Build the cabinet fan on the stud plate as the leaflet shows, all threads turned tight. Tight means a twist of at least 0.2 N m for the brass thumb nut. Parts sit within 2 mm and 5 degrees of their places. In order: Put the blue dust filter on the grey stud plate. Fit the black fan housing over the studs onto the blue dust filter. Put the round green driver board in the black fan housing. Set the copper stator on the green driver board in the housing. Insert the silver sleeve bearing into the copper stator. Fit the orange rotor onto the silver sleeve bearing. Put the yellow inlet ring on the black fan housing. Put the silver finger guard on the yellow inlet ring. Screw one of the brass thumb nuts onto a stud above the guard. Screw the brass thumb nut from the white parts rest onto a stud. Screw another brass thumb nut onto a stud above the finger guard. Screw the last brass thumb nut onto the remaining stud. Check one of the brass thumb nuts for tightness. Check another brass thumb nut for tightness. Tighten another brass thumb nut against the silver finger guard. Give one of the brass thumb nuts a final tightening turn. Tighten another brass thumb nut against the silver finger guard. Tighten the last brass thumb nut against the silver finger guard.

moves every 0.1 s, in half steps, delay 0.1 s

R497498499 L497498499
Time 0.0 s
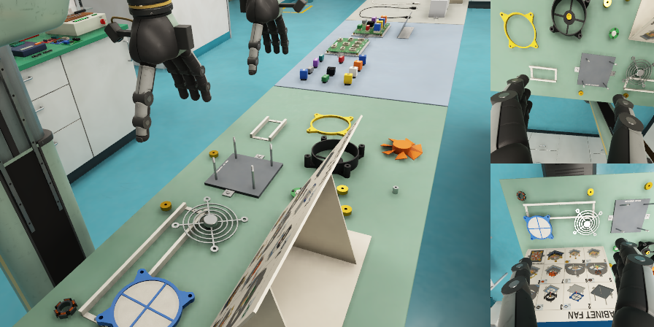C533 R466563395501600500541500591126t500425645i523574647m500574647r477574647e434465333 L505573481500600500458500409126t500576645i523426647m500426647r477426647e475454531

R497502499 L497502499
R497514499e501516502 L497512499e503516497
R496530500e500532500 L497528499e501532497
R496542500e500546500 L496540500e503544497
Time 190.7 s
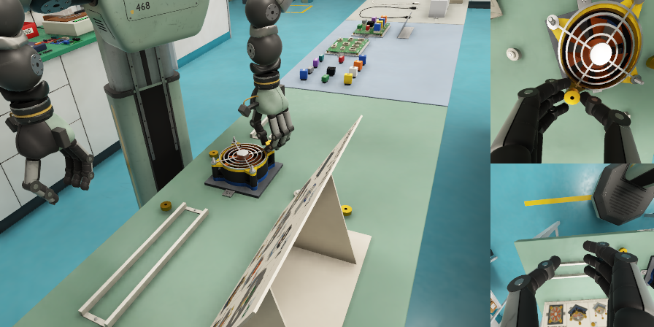C533 R408600398500600500546500589036t500472645i523525646m500526646r477526647e339515410 L506621465503600497428504569022t500521645i523488645m500481647r477488645e549500502

L499500503500388500500t500503500i500496500m500497500r500496500
L501500502503386501500t500505500i500492501m500494500r500492501e504520499
L501500502503386501500i500491501m500495500r500491501
L501498502502388499500t500502500m500498500
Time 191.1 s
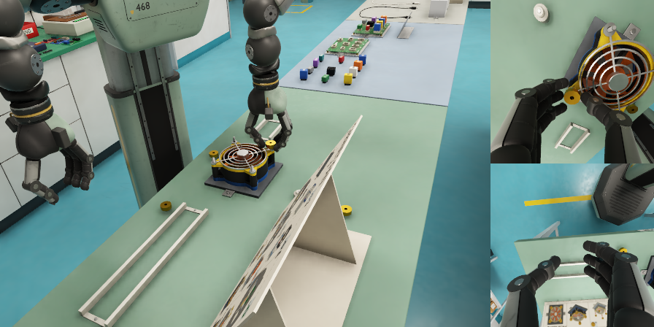C533 R409600398500600500546500589036t500472645i523525646m500526646r477526647e339515410 L506621465504600500400504498028t500523646i523484645m500478647r477484646e551505502

L500500504502386499500m500501500
L501500504502386499500t500500499e509522505
L503500501500384500500i500499500r500499500
L503498501500386500500
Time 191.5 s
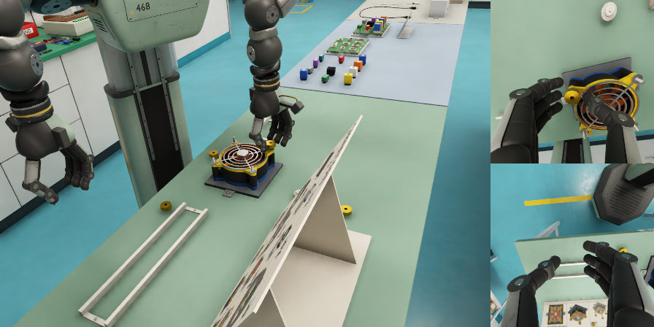C533 R409600398500600500546500589036t500472645i523525646m500526646r477526647e339515410 L506621465503600503435504424032t500525645i523478646m500476647r477478646e553510503

L501498504502388499500
L501498504502388499500e508520510
L501500502502384499500
L501500504500386500500
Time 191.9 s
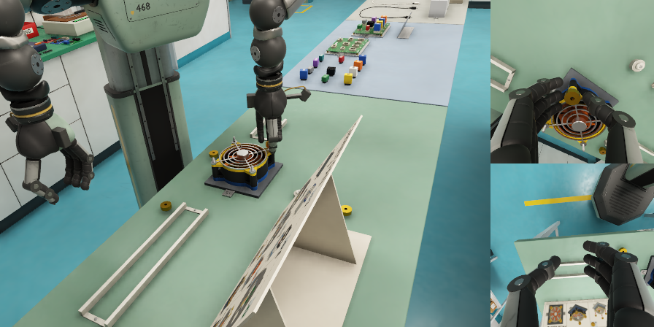C533 R409600398500600500546500589036t500472645i523525646m500526646r477526647e339515410 L506621465500600504514504401031t500526645i523477646m500476647r477477646e555515506

L501500504500386500500e514518518
L501498504502388499500
L501498504503388501500
L501500504500386500500
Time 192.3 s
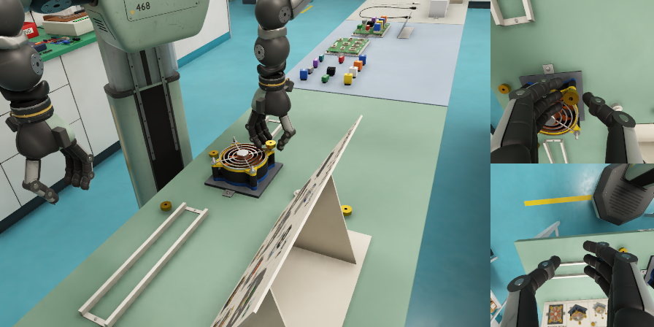C533 R409600398500600500546500589036t500472645i523525646m500526646r477526647e339515410 L506621465497600502584504445031t500526645i523477646m500476647r477477646e558519509

Re506498498 L501500504500386500500e508518514
Re506498498 L500498504502388499500e503506507
L500498504502386499500e501492502
L499498503500386500500
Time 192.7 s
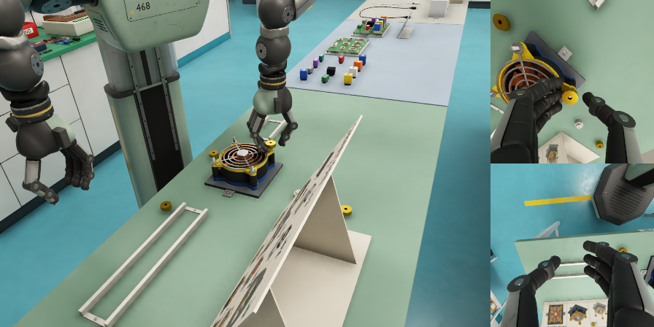C533 R409600398500600500546500589036t500472645i523525646m500526646r477526647e339515410 L506621465496600499596504527031t500526645i523477646m500476647r477477646e560523512

L499500503500386500500e503508501
Re506500498 L500500504503386501500e499498496
Re506500498 L500498504503386501500e494488491
L497498503500386500500
